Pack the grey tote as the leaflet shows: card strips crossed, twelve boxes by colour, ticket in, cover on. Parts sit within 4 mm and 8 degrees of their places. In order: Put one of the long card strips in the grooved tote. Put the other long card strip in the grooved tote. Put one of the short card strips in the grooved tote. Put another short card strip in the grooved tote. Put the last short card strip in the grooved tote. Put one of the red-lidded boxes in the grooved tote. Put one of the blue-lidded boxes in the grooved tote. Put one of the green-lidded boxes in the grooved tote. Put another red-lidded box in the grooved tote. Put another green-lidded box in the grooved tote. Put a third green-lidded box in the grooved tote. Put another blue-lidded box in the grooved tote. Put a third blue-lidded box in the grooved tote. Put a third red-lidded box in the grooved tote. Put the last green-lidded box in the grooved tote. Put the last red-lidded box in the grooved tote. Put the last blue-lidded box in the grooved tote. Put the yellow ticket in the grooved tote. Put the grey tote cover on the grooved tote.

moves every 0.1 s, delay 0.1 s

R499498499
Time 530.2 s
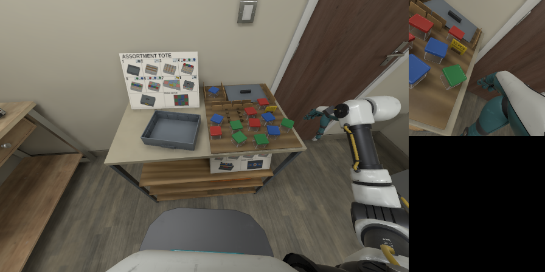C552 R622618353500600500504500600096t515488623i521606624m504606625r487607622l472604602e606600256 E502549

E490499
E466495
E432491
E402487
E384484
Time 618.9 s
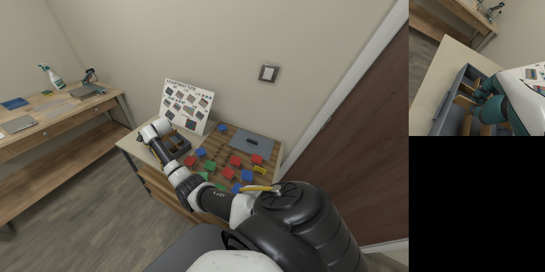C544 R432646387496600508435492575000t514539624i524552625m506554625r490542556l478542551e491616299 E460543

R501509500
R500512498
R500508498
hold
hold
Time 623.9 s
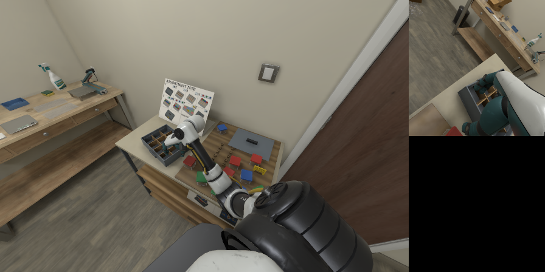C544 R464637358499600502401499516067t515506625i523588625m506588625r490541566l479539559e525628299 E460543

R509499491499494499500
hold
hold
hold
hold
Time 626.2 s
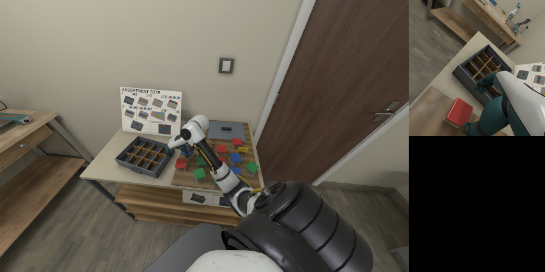C544 R469637355500600500400500509067t515506625i523588625m506588625r490541566l479539559e535628300 E460543

hold
hold
hold
hold
hold
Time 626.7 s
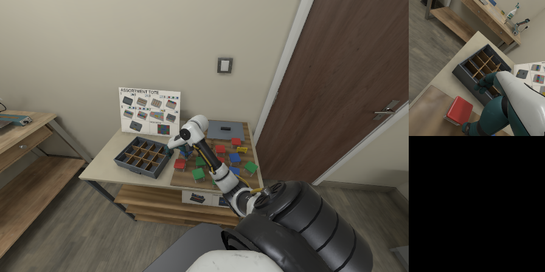C544 R467637355500600500400500509067t515506625i523588625m506588625r490541566l479539559e532628300 E460543

hold
R500500499
R501507499
R502514499500501500500
R502520499
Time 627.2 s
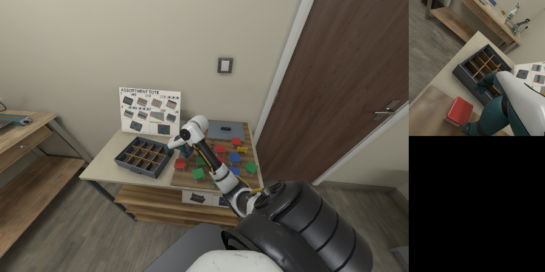C544 R468639355500600500400500509067t515506625i523588625m506588625r490541566l479539559e532628299 E460543

R502524499500501500500
R501523499
R500521499
R499516499
R500513499
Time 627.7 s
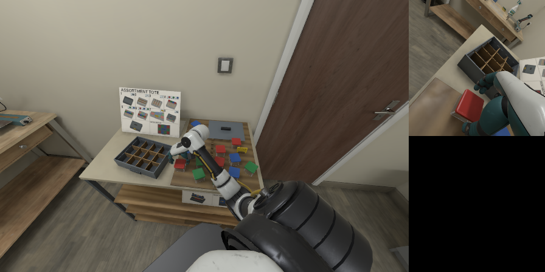C544 R468651355500600500401500510067t515506625i523588625m506588625r490541566l479539559e534631294 E460543

R500507499
hold
hold
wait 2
Rt500505500i500494500m500494500
Rt500503500i500499500m500498500
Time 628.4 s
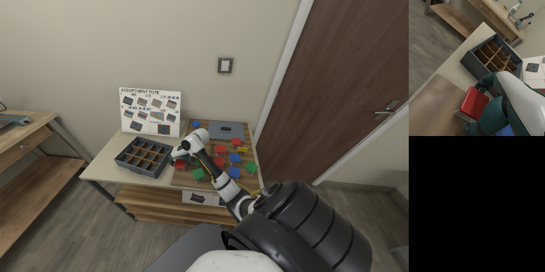C544 R469655355500600500401500510067t515506625i523588625m506588625r490541566l479539559e534631293 E460543

Rt500516499i500492500m500492499r500500498l500500499
Rt500504500i500495500m500495500r500499500l500499500
Rt500503500m500495500r500500501
Rt500504500i500498500r500500501
Rt501519497i500491499m500492498r500501498l501501498
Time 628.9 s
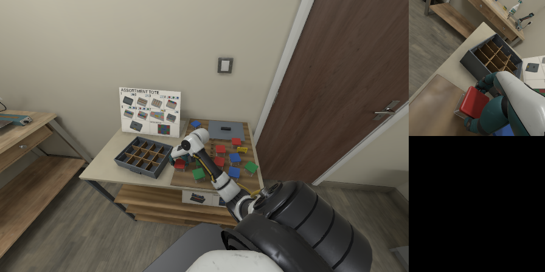C544 R469655355500600500401500510050t515515625i523580626m506580625r490540566l478539559e534631293 E460543

Rt502530492i499485497m500487496r500500497
R499496499t502525494i499487498r500500497l501501497
R499487499t501516497i499491499m499492499r500500497
R499477499t501510498i499494499m499495499r500500497l500500498
R500467499t500506499i500496500m500497500r500500497l500500498
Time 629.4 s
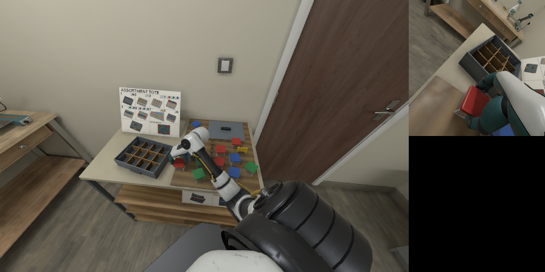C544 R468651355500600500401500511045t515520624i523579625m506579625r490541562l479540556e534631293 E460543

R497462501500501500500t500503500i500498500m500498500r500500497l500500498
R486468511501505500500t500502500m500499500l500501498
R474479521501510499500r499501498
R466489528502513499500t501505500i500496500m500496500l500501499
R463495531503514499500t501506499m500495499r500502499
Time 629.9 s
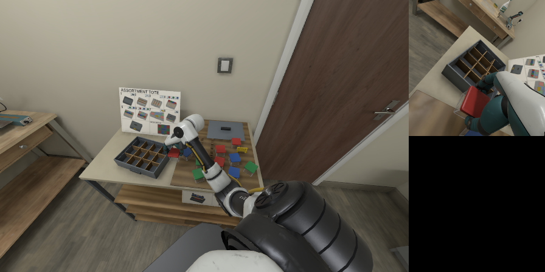C544 R461637362500600501402500520047t515517624i524579625m506579625r490541558l479541553e524628300 E460543

R462498531503515500500t501507499i500495500
R464498530503515500500t500506499i500497499m500497499r500501500
R472498524503512499500i500497500m500498500
R479498517502508499500t500505500r500499501l500500501
R489499508502504500500
